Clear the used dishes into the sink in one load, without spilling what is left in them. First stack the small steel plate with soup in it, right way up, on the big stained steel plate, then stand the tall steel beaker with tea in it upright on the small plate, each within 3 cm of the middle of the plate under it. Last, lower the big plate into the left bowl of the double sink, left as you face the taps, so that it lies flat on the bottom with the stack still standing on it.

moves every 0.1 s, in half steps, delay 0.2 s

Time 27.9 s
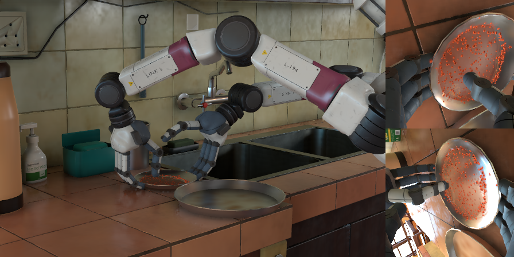C510 R495584644429559462552580528113t500434645i523564646m500564647r477564647e608544700 L473594632532593518582463544033t500526644i523475647m500475646r477475646e527511610

hold
hold
hold
R496500499
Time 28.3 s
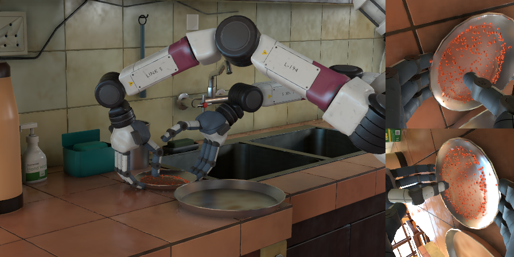C510 R495584644429559462552580528113t500434645i523564647m500564647r477564647e608544700 L473594632532593518582463544034t500526644i523475647m500475646r477475646e527511610

R496498499i500500499 L502498500m500502501
R496494499m500499500 L502494502
R498490498r500498500 L502490502m500502500
R498484498i500499500m500498500 L502486500r500501500
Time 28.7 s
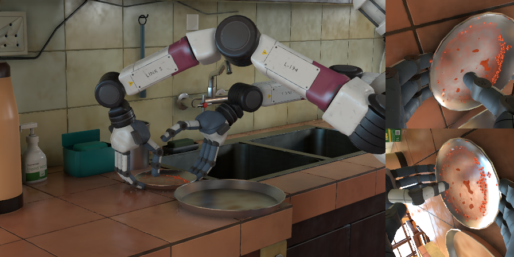C510 R495584644429559462552580528114t500434645i523565647m500565647r477565646e608544700 L473594632532593518582463544034t500526644i523475647m500475647r477475647e527511610

R498482498 L502484500m500503499
R498480498m500497500r500497501 L502480502i500503499
R498478498i500498501r500496501 L502478502500500498500
R498478498 L502480502m500503499r500502500
